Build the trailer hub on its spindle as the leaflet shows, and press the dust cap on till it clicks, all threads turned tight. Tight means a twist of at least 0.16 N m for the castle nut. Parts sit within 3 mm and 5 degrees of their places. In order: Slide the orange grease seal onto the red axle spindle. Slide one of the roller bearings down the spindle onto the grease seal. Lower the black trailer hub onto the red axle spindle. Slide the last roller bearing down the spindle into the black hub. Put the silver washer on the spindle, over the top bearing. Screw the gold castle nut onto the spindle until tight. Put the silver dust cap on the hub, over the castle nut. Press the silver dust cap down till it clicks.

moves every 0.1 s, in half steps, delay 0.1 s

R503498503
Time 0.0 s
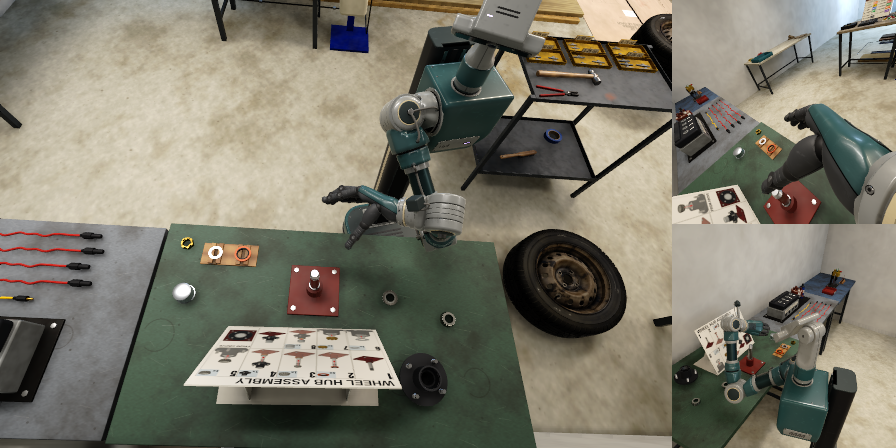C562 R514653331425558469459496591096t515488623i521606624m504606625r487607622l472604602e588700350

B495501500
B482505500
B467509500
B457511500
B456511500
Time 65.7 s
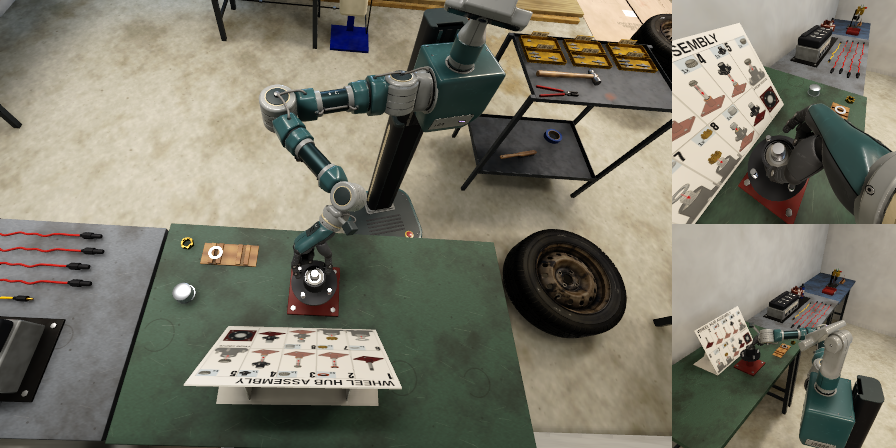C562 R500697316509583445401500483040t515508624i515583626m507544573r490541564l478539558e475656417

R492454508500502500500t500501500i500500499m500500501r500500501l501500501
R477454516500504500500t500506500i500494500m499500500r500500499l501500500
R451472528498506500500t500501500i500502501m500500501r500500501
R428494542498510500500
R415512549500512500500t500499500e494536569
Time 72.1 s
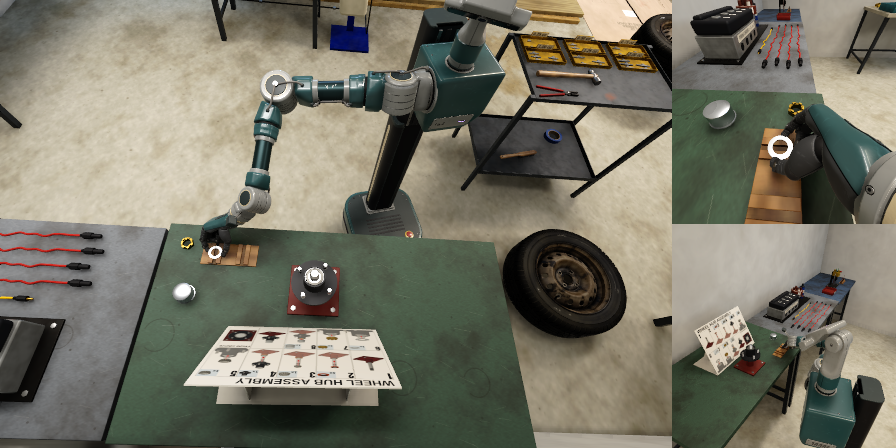C562 R424733344485581443403500526022t515521624i515571625m507544564r490541557l479540552e473663441

hold
R502482501m500501499r500501499l500501499
R507464503
R526448504498498500500
R546438504498496500500
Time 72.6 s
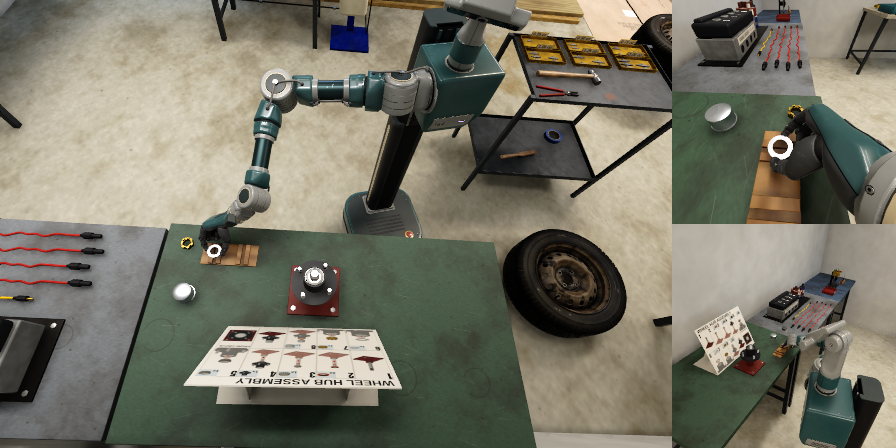C562 R425729344485581443403500526022t515521624i515571625m507545562r490542556l478541551e474663444

R566436503500494500500e503504532
R578438500500494500500e504506526
R585442496500492500500e503506514
R588446492500492500500e501502506
R589450485500490500500
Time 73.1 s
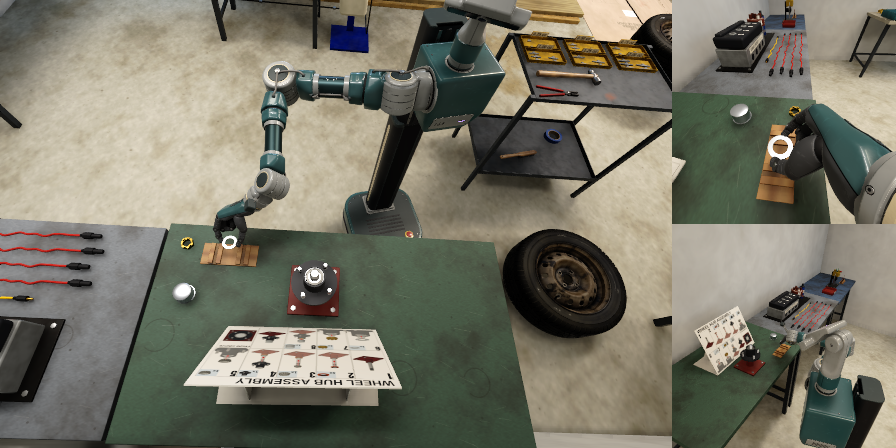C562 R444713344488581442402500520022t515521624i515571625m507545562r490542556l478541551e474664451

R590450481500490500500
R591452477500490500500
R590454471500490500500e495496462
R587456467500492500500e495496452
R586456463500492500500e495494446
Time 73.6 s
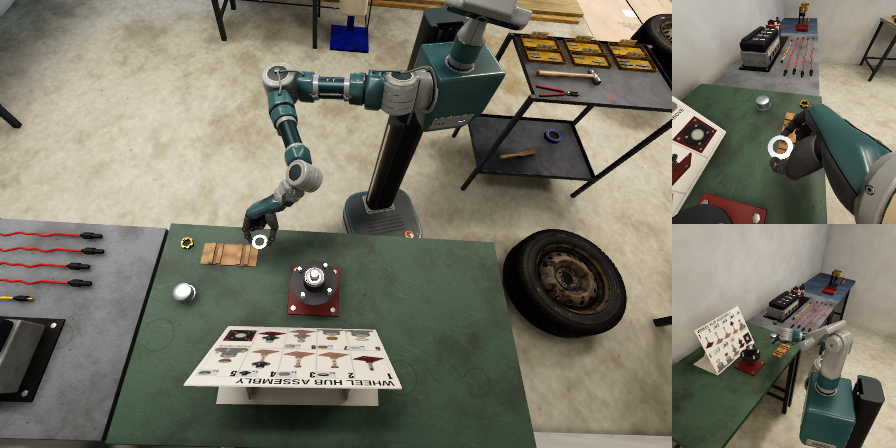C562 R468700338493581441401500512022t515521624i515571625m507545562r490542556l478541551e473662443

R586460457500490500500
R586462453500490500500
R582466448500492500500
R579472444500492500500
R572484446500494500500
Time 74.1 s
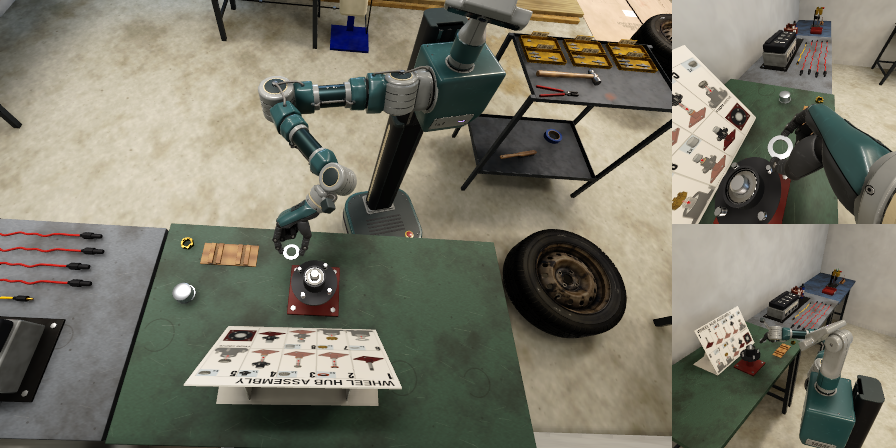C562 R490690326497581441400500504022t515521624i515571625m507545562r490542556l478541551e474657422

R558496451500496500500
R538510469500496500500
R517520486
R504516499
hold
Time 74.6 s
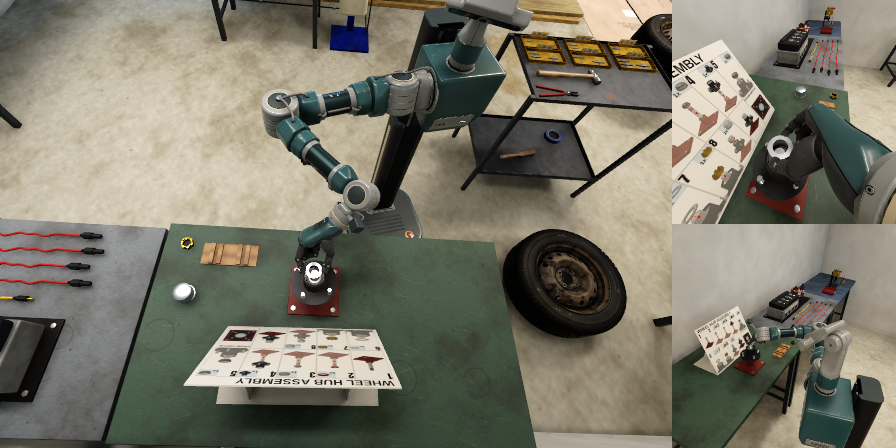C562 R501692316499581441400500501022t515521624i515571625m507545562r490542556l478541551e477654411

hold
hold
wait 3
R501496504
hold
hold
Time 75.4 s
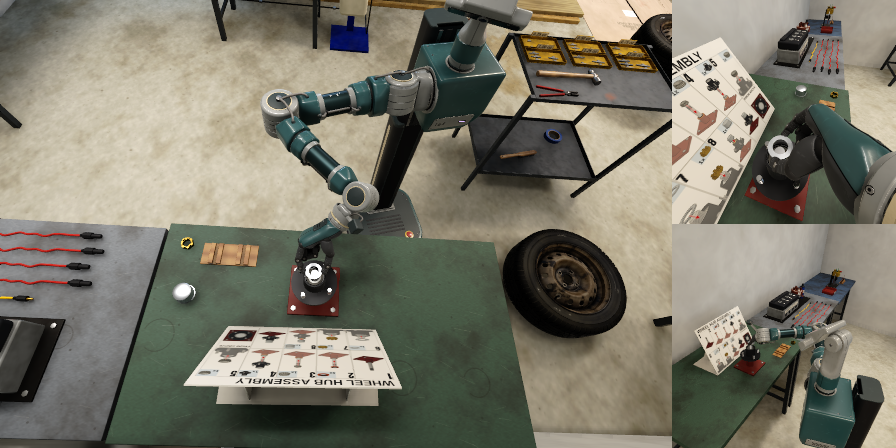C562 R501692317499581441400500501022t515521624i515571625m507545562r490542556l478541551e477654411

hold
R504500501
R506502501
R504508501
R503512503
R501516504
R501516504
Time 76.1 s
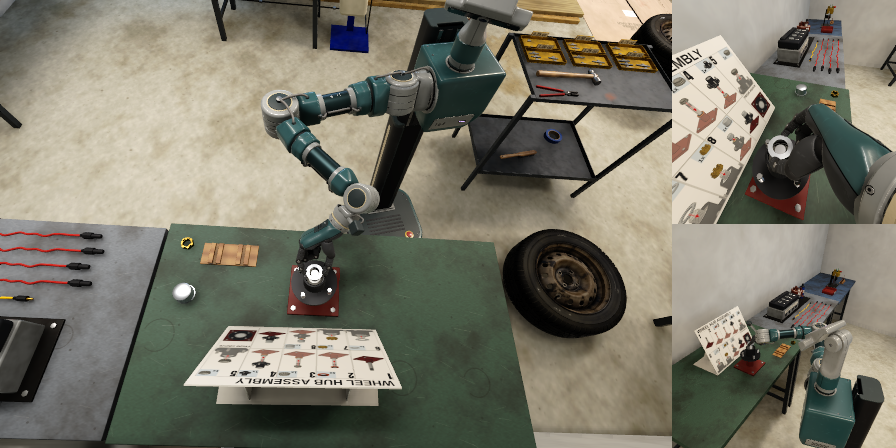C562 R501694316499581441400500501022t515521624i515571625m507545562r490542556l478541551e477655411

R502516501
R502516501
hold
hold
hold
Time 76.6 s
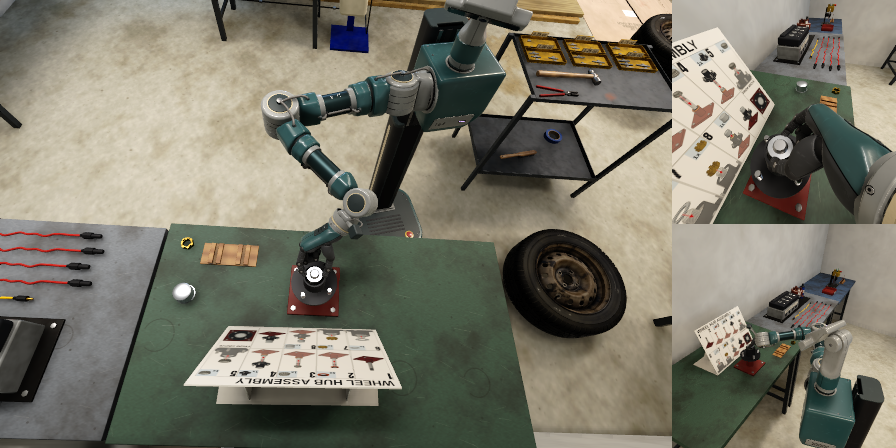C562 R501698316499581441400500501022t515521624i515571625m507545562r490542556l478541551e477655410

Rt500506499i501495499
Rt501500500i500499500
R502496501t500499500i500501500
Rt500498500i500501500
R501494504t500498500i500502500
Rt500497500i500503500
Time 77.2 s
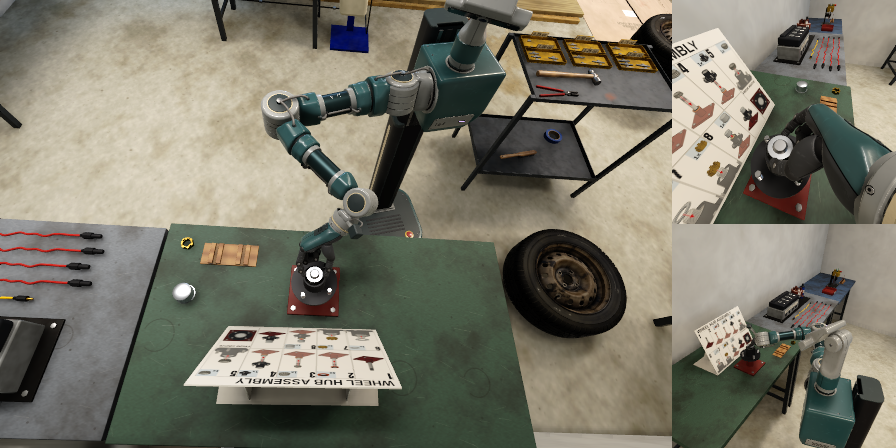C562 R501698316499581441400500501026t515518625i515574625m507545562r490542556l478541551e477655411

Rt500494500i500506500m500499504r500500503l500499503
R502498501t500495500m500498507r500499504
Ri500504500m500499509r500498508l501498506
Rm500499507l500499504
R503496503t500499500i500502500m500500505l500500502
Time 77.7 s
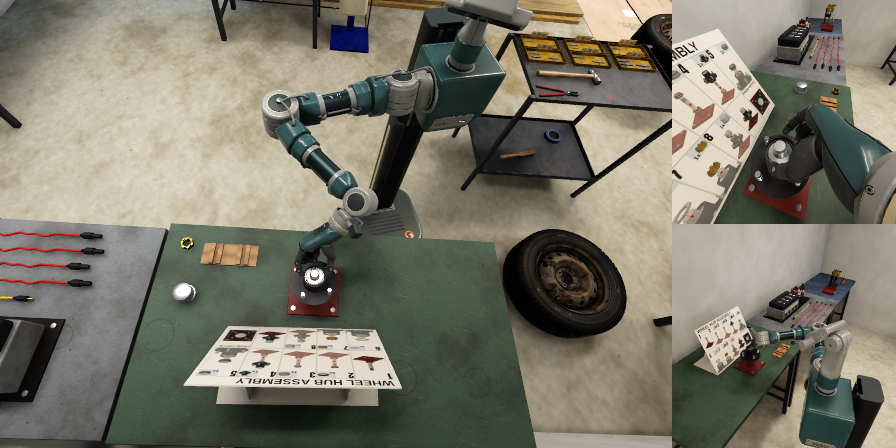C562 R501697316499581441400500501033t515513625i515580625m507543571r490540563l478539556e477655411

R503482503t500498500i500503500r500500502l500500502
R499464504r500500502
R487452507502498500500t500498500
R472448513504498501500l501500502
R442464524509496502500
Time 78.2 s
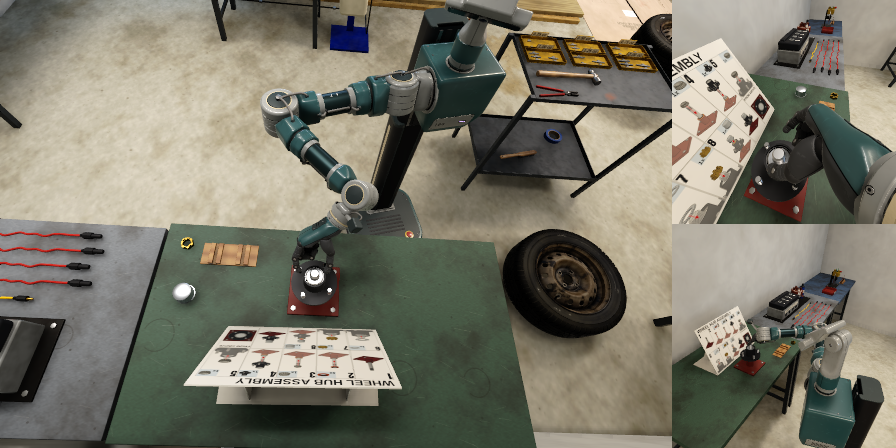C562 R499688317500582442400500500037t515511625i515582625m507543574r490540566l478539558e476655413

R418484534511494502500
R404500539513492501500m500500501e487526577
R402508539513490503500e492530570
R404516539515490505500
R406520538517490504500
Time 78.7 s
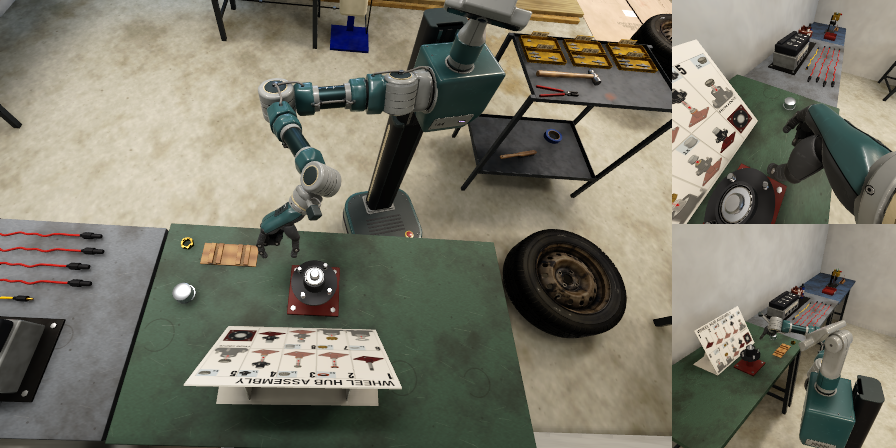C562 R474689327502588453400498492037t515511625i515583625m507543574r490540566l479539559e473660431

R406522537517490504500
R406522537517490504500
R406524537517490504500
R406526537517490504500e501508522
R408528536517490504500e501508514
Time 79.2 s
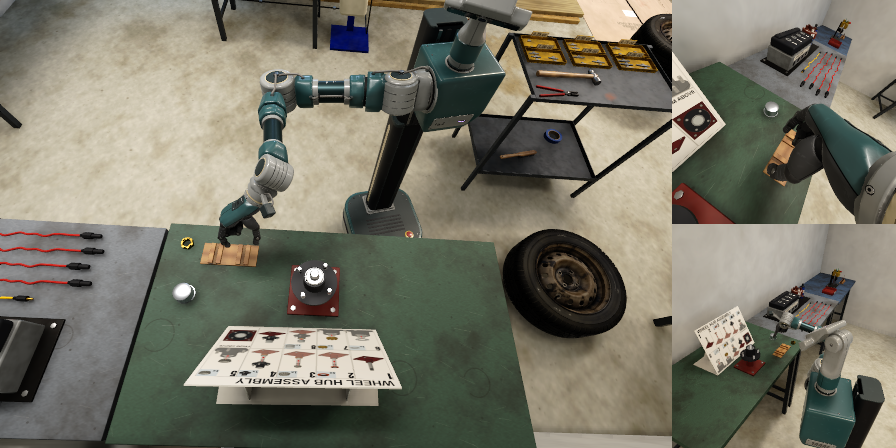C562 R448696337503595469402497482037t515511625i515583625m507543574r490540566l479539559e473662441

R410530536519490504500e500500510
R410532536519490504500e500496500
R409534534518490506500e501500496
R411534533515490505500
R411538533515490505500
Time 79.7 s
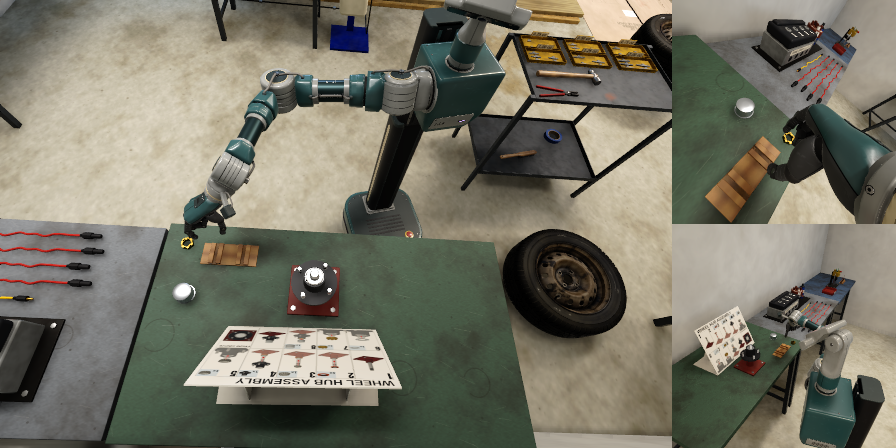C562 R423705346503599486404498472037t515511625i515583625m507543574r490540566l479539559e473662441

R414542535515490505500
R418546534514492505500
R428550527511494504500
R441550522509496502500
R466542514507496503500e501502463
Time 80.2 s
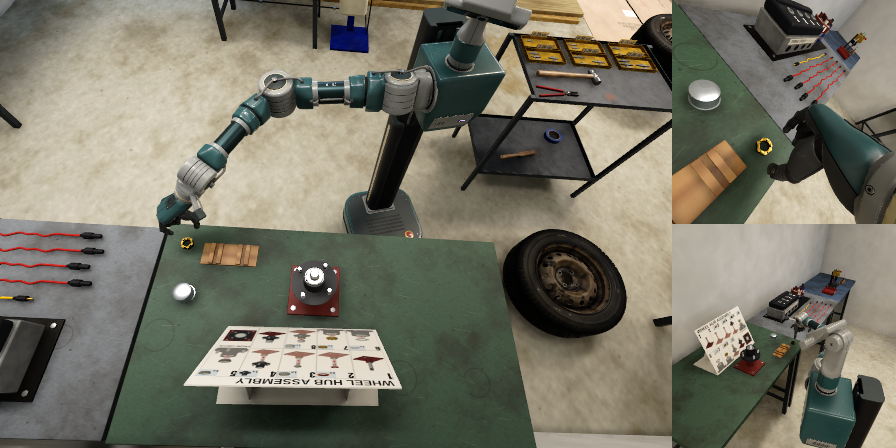C562 R401718354501600498406501465037t515511625i515583625m507543574r490540566l479539559e473659433

R487532507
R501516504
hold
hold
hold
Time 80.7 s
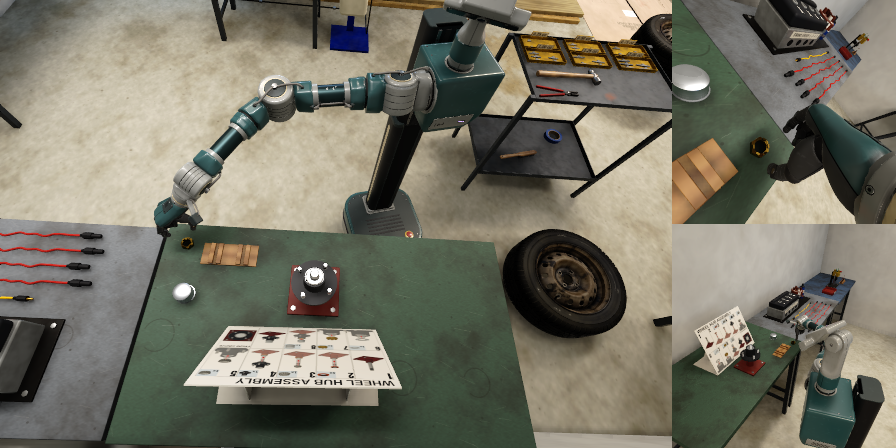C562 R399723355500600499407500464037t515511625i515583625m507543574r490540566l479539559e473660431

hold
hold
hold
R506500501
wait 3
R506512492t500504500i500495500
R508526484502500500500
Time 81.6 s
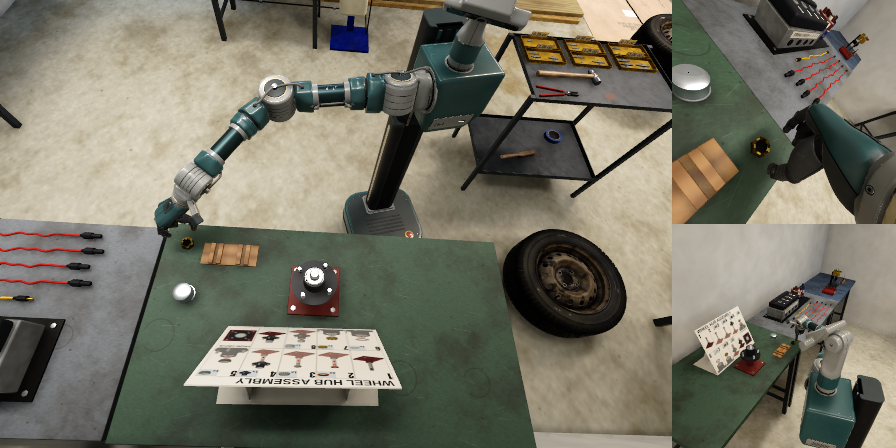C562 R399723355500600499407500464037t515511625i515583625m507543574r490540566l479539559e473660430

R510536481t500504500i500495500
R509536486t500504500i500495500
R506532492500500502500t500504500i500495500
R503524497t500504500
R504514501t500504500i500496500
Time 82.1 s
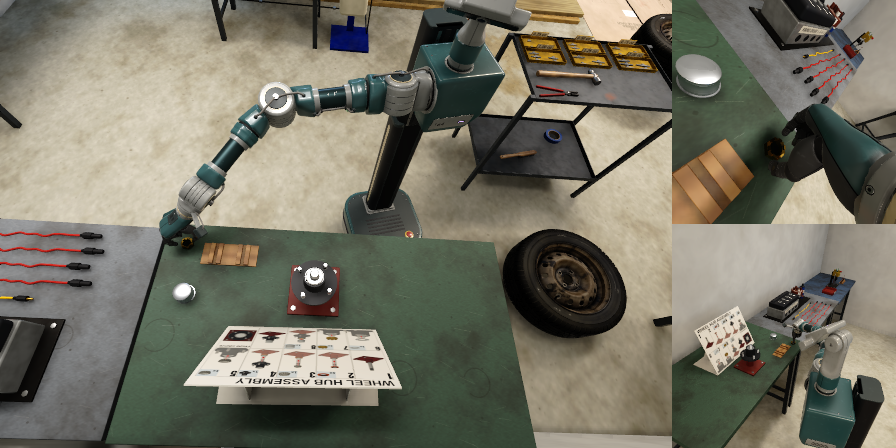C562 R400733351500600501407500464027t515517625i515574625m507543574r490540566l479539559e474659422

Rt500504500i500496500
Rt500505500i500496500
Rt500505500i500496500
Rt500505500i500496500
Rt499500500i500496500
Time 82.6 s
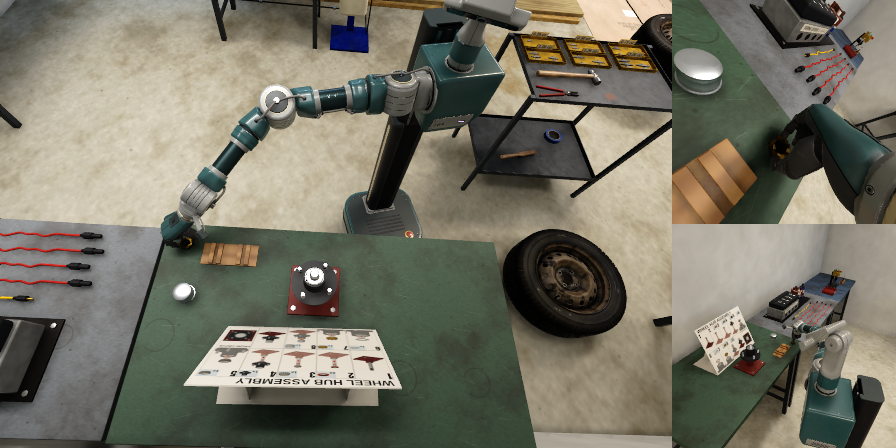C562 R400734350500600501407500464019t516522625i515569625m507543574r490540566l479539559e474659421

Rt500504499m500500499
Rt500509498i501492498m500500497r500500498l500500498
Rt501515497i502489497r500500497
Rm500500497l501500497
Rt501515497i501487497m500500497r500500497
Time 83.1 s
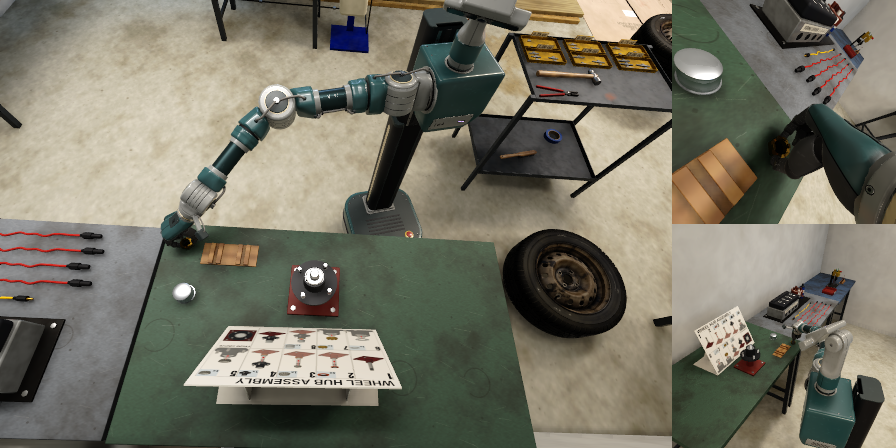C562 R400734350500600501407500464017t515524624i516568625m507543572r490540564l479540557e474659421

Rt501514497i501487497m500500497r500500497l501500498
Rm500500497l500500498
Rm500500497r500500497l500500498
R507496504
Rm500500497r500500497l500500498
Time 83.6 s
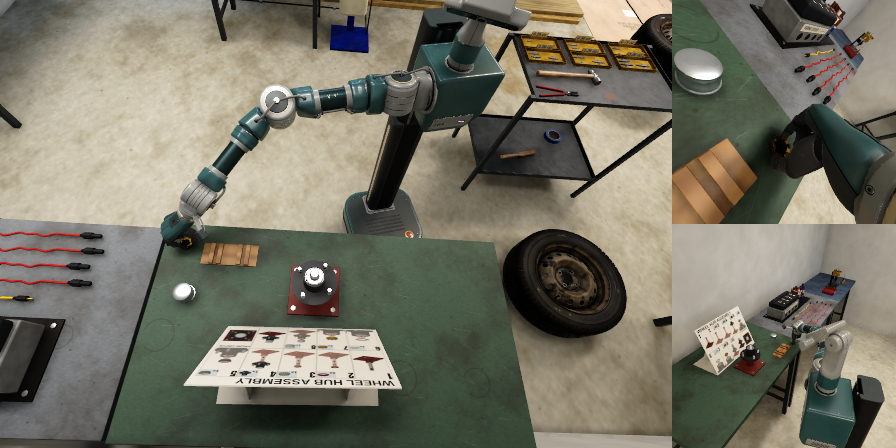C562 R400734351500600501407500464016t515524625i515568625m507543567r491540560l479540554e474659422

R507498504
hold
Rm500501498r499501499l500501498
hold
R507488503
R507472503m500501499r500501499l500501499
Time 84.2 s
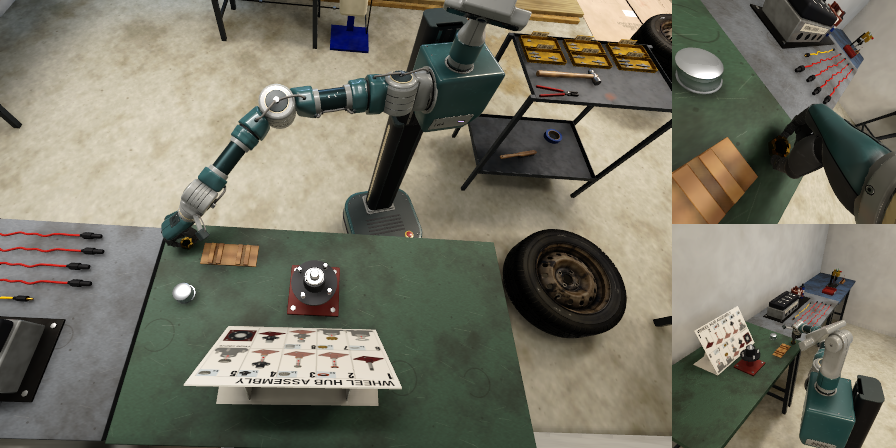C562 R400734351500600501407500464017t515524625i515568625m507544564r490540557l479541552e474659422

R518456500500496500500
R537442493500490500500
R558436484500486500500r500502499
R571436479500482500500
R580440475500478498500
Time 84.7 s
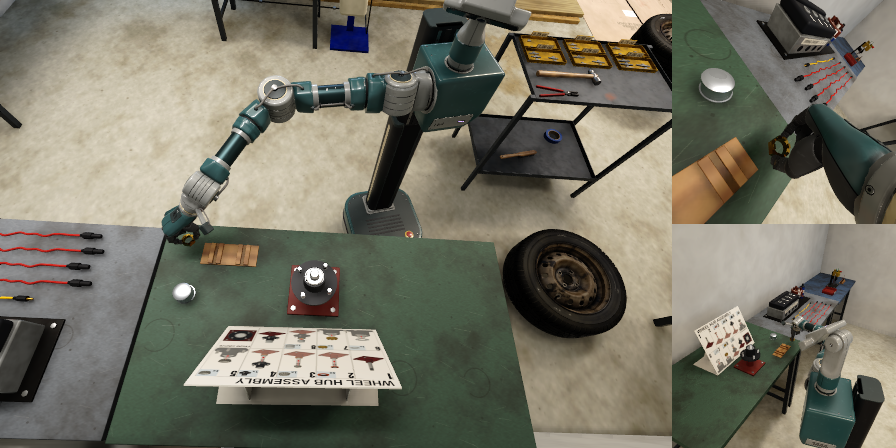C562 R409721348499600500410500457017t515524625i515568625m507545563r490542556l478541551e473659433

R586444472500478498500
R589448469500476500500
R589452469500474500500e500504508
R590454471500474498500e500506502
R590456471500474498500e500502498
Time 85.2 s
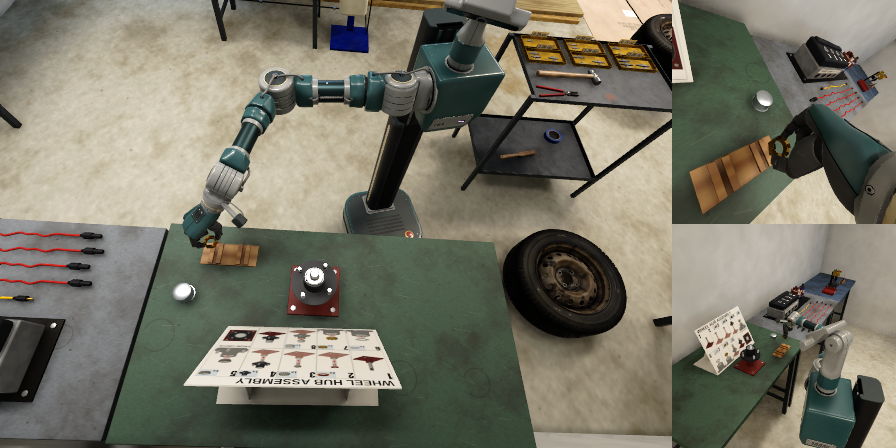C562 R432708340499600500421500439017t515524625i515568625m507545563r490543556l478541551e473660438

R591456468500472500500e501498494
R594460470500472500500e500502484
R593458468500472498500
R594462470500472498500
R593462468500474500500
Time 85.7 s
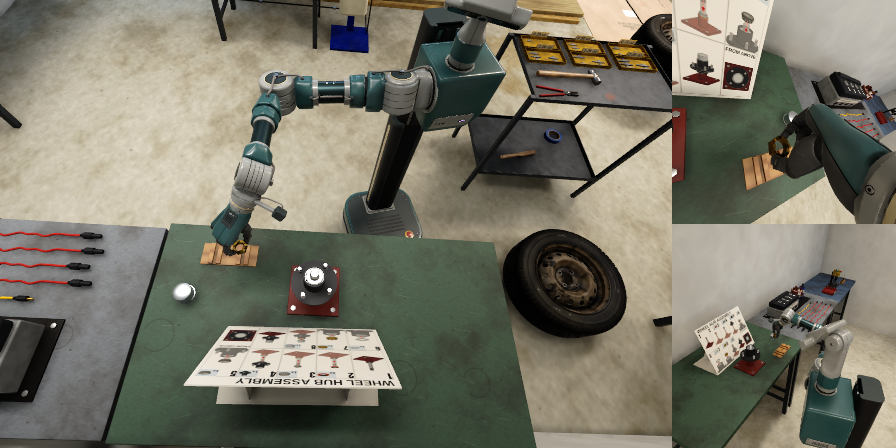C562 R456696332500600500439500421017t515524625i515568625m507545563r490543556l478541551e473659435

R593464468500474500500
R595466467500474500500
R596468469500476498500
R596470469500478498500
R596474469500478500500
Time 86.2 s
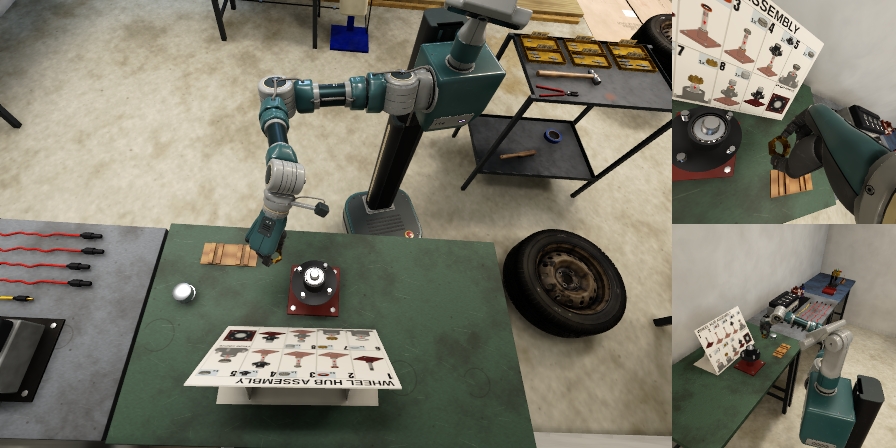C562 R481688323500600500459500409017t515524625i515568625m507545563r490543556l478541551e474656425

R592482470500480500500
R582494474500484500500
R561508481500490500500
R535520490500494500500
R514520499500496498500
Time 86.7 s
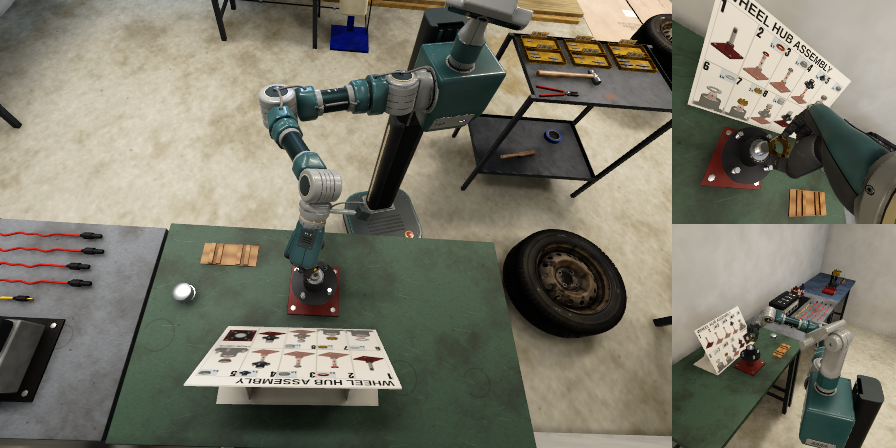C562 R501687316499600501472500404017t515524625i515568625m507545563r490543556l478541551e476654416

R505510503
R501502504
hold
hold
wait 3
R499496502
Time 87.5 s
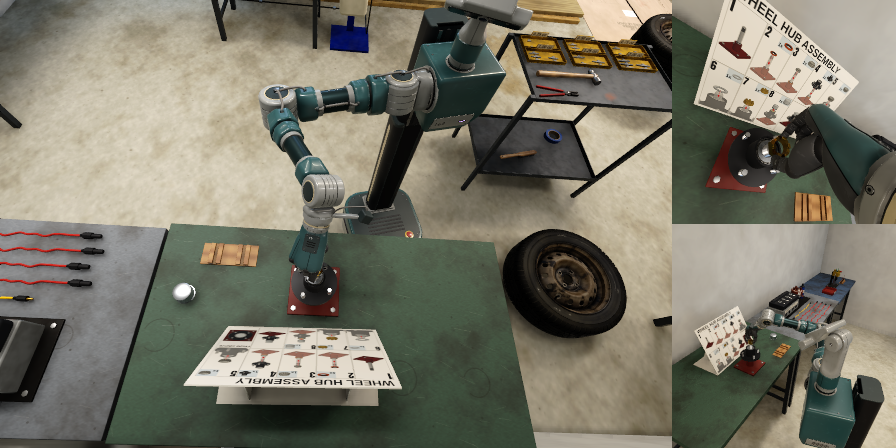C562 R502689316500600500474500404017t515524625i515568625m507545563r490543556l478541551e475654416

R496496501
hold
hold
R502500501
R502502500
R502506500
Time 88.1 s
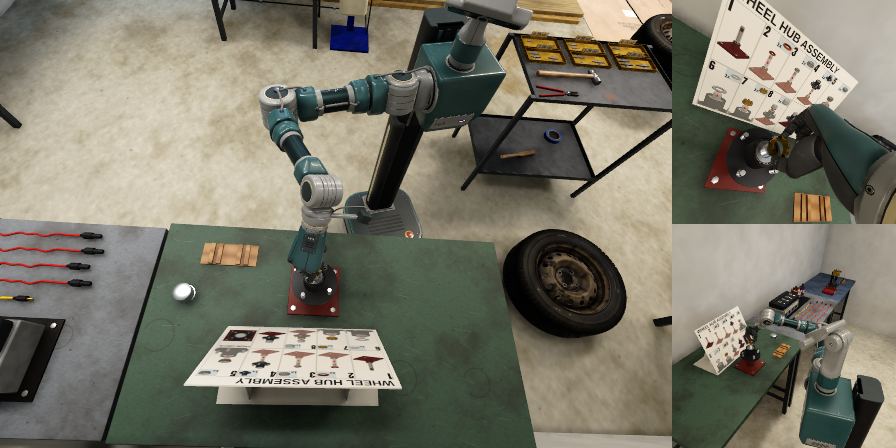C562 R501689315500600500474500403017t515524625i515568625m507545563r490543556l478541551e476654416

R502510501
R503514503
R501516504
R501516504
R503516503
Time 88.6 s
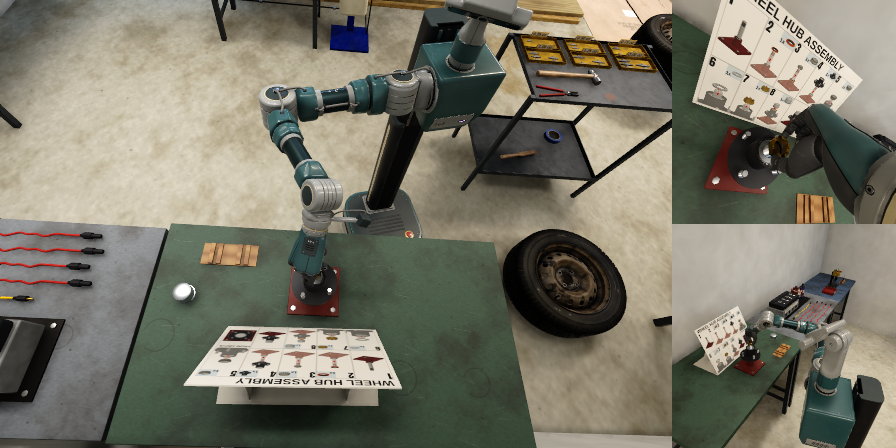C562 R501693315500600500474500404017t515524625i515568625m507545563r490543556l478541551e475654416

R502516501
R500516502500502500500
R500510502500516500500
R500502502500530500500
R500498502500536502500
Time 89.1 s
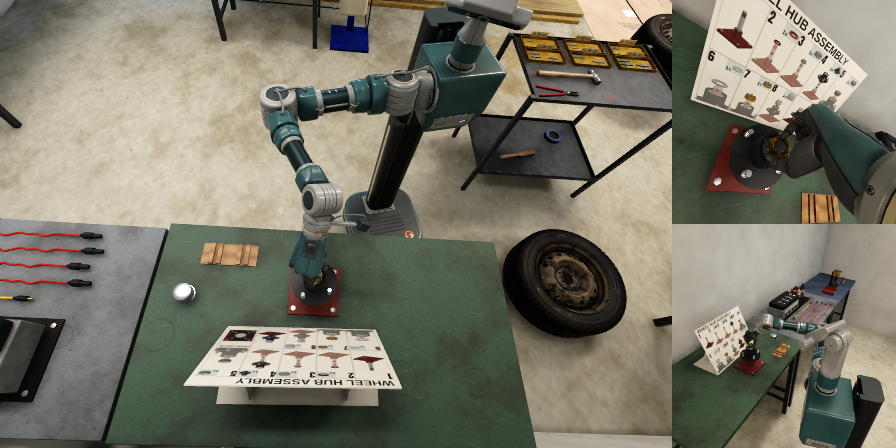C562 R501697315501600500466501406017t516524625i515568625m507545563r490543556l478541551e476654415

R500498502500538502500
R500498502500538500500
R500498502500538500500
R500498500500538500500
R500496500500536500500
